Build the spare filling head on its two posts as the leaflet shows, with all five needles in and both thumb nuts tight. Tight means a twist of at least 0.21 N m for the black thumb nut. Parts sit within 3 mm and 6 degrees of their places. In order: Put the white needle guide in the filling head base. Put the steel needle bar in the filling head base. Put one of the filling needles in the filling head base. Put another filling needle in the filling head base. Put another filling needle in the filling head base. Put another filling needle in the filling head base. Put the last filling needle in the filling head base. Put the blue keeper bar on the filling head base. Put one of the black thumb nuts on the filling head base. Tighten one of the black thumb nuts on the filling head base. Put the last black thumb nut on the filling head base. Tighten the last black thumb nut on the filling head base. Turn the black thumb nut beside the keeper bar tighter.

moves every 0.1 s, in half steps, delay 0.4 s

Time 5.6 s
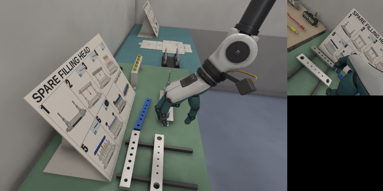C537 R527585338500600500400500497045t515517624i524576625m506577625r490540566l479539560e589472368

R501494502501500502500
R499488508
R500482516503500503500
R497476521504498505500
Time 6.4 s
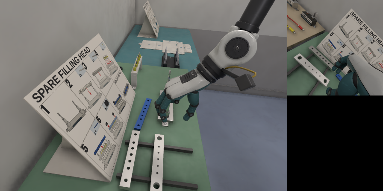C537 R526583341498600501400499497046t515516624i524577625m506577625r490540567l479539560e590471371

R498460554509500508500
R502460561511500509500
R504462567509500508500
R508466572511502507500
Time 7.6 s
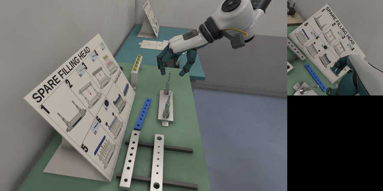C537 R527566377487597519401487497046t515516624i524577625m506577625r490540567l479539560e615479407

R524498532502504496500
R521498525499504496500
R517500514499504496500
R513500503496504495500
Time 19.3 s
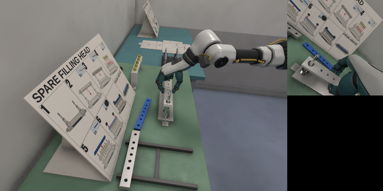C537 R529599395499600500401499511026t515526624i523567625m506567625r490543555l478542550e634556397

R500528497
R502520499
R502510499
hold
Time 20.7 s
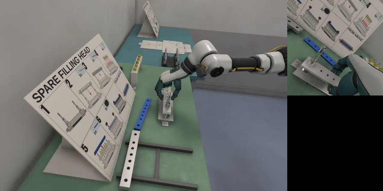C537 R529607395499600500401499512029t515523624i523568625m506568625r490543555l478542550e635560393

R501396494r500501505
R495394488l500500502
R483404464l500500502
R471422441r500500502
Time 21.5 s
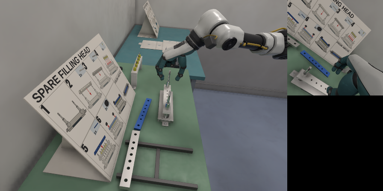C537 R527579391499600500401499512041t515519624i523575625m506575625r490541564l478539558e628551398

R454542401l501500500
R455542402
R456542404
R453544404500500500500
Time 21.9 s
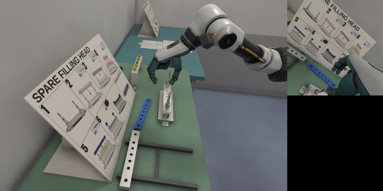C537 R517580372499600500401499512041t515519624i523575625m506575625r490540566l478539559e615563371

R452544402
R453542404
R457542408501502502500
R462540420
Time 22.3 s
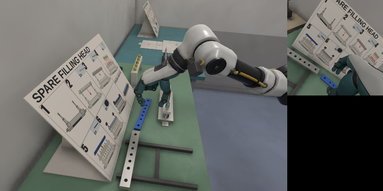C537 R508589353499600500401499512041t515519624i523575625m506575625r490540566l479539559e608563349

R476538447
R489532475
R499520493
hold
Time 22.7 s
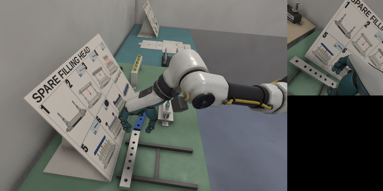C537 R498598334500600500401500513041t515519624i523575625m506575625r490540566l479539559e602557333

hold
R503496500500500500500
hold
R503502500
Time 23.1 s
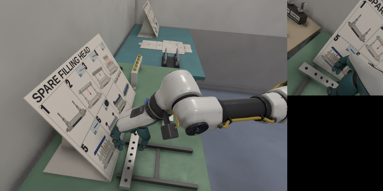C537 R496604329500600500401500513041t515519624i523575625m506575625r490540566l479539559e600555331

R503512497
R503524497
R505532496500498500500
R505534496
R503528497
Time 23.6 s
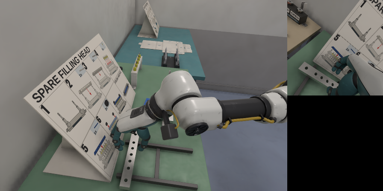C537 R496605329500600500401500513041t515519624i523575625m506575625r490540566l479539559e600555331

R504516499
hold
hold
R502496499
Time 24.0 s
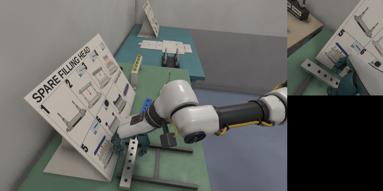C537 R496612328500600500401500512041t515519624i523575625m506575625r490540566l479539559e600554330

hold
hold
hold
hold
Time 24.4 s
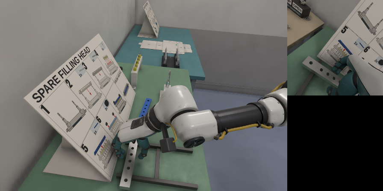C537 R496613329500600500401500512041t515519624i523575625m506575625r490540566l479539559e600554330

hold
R504496499
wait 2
R503494500
hold
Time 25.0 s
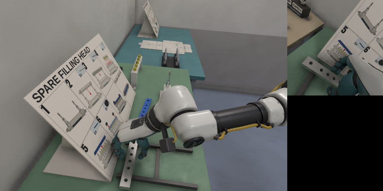C537 R496614329500600500401500512041t515519624i523575625m506575625r490540566l479539559e600554330

Rt500505500i500495500m500495500
hold
Ri500495500m500495500
Rt500504500i500495500m500495500
Ri500495500m500495500
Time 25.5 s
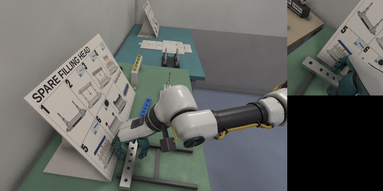C537 R496613329500600500401500512041t515519624i523575625m506575625r490540566l479539559e600554331

Rt500504500i500495500m500495500
Rt500504500i500495500m500495500
Rt500504500i500500499m500500499
Rt500502499i500498499m500498499
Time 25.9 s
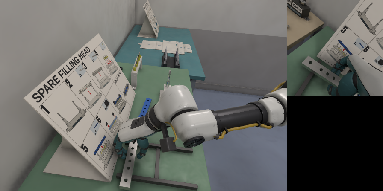C537 R496613329500600500401500512028t515525624i523568625m506568625r490540566l479539559e600554331

Rt501507498i500495499m500495498r500500498l500500499
R503496497t501511497i499492499m500492498r500500497l500500497
Rt501512497i499492498
R503494497r500500497l501500497
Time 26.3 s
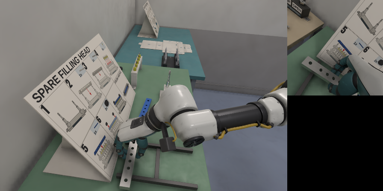C537 R496613329500600500401500512024t515528624i524566625m506566625r490540566l479539559e600554331

R504478499t501512497r500500497
R506458501l501501498
R509432514t501513497r500500497l500500498
R516414531
R530418558r500501497l500500498
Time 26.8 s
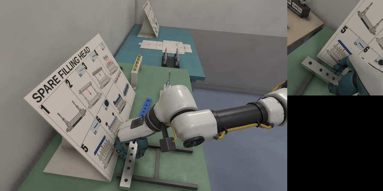C537 R496613329500600500401500512022t515528624i524564625m507564626r490540562l479539556e600555331

R541430578
R550442591
R550444594r499501499l500501499
R550444594
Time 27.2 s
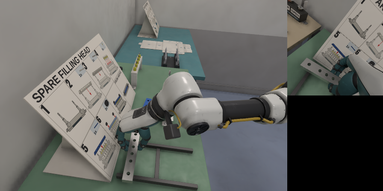C537 R498601333500600500401500512021t515528624i524564625m507564626r491540559l479540554e604559336

R550446594
R551446593m499493497r500501499l500501499
R550446594
R550444594499502498500
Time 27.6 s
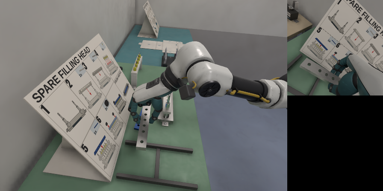C537 R507591351500600500401500512021t515528624i524564625m507564626r490541557l479541552e610564352

R551444595
R550446594
R550454591
R544486578500500500500
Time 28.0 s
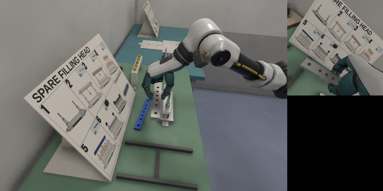C537 R517582370500600500401500512021t515528624i524564625m506564626r490542556l478542551e617562374

R536518561
R522536536
R509532514
R503518500
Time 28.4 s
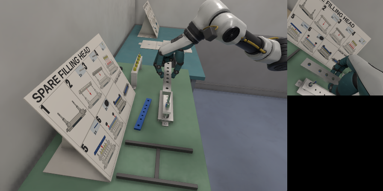C537 R526574388500600500401500513021t515528624i524564625m506564625r490542556l478542551e628548401

hold
hold
hold
R501496502497500500500
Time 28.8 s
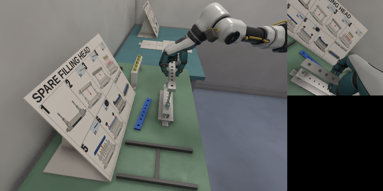C537 R530581395500600500401500513021t515528624i524564625m506564625r490542556l478542551e633545406

R501498502494500499500
R500498503493500501500
R498498501491500502500
R500498500491500502500
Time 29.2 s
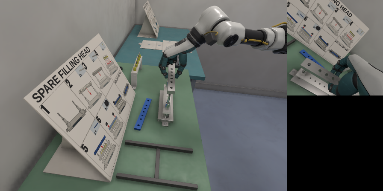C537 R530581395500600500401500513021t515528624i524564625m506564625r490542556l478542551e633545406

R500500500493500501500
R501504502496500501500
R502508499
R503504497
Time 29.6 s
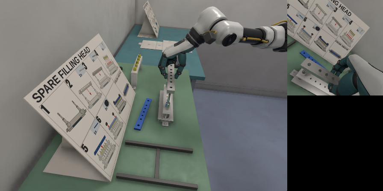C537 R529582396500600494401501513021t515528624i524564625m506564625r490542556l478542551e634543408

hold
R502494499
hold
hold
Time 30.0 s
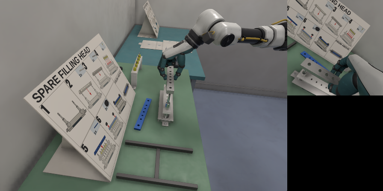C537 R529584396499600491401501513021t515528624i524564625m506564625r490542556l478542551e634544407

R502502499
R502510499
R502512499
R502506499
R500500500
